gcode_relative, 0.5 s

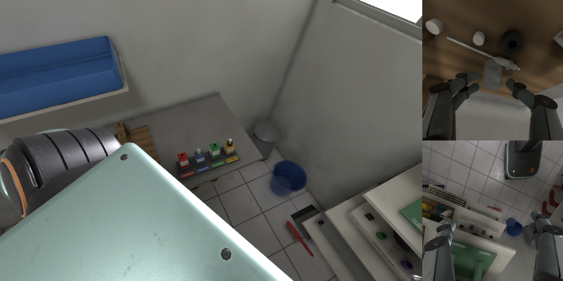R 374 -403 369, 0 0 -100, 0 100 0, 126, tips 0 -75 146, 12 74 147, -12 74 147. L 108 796 58, 5 50 -86, -100 7 -2, 46, tips 0 32 145, 12 -31 146, -12 -31 146. Base. Head 40 55. Camera 107 47 875, 44 37 -82, 64 -77 0

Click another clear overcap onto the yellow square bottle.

T2 G91 G1 X0.1 Y1.1 Z-2.2 A0.0 B0.0 C0.0 S35.5
T2 M100 (thumb) 0.0 -7.6 0.2
T2 M100 (index) 0.0 7.2 0.1
T2 M100 (middle) 0.0 8.8 0.1
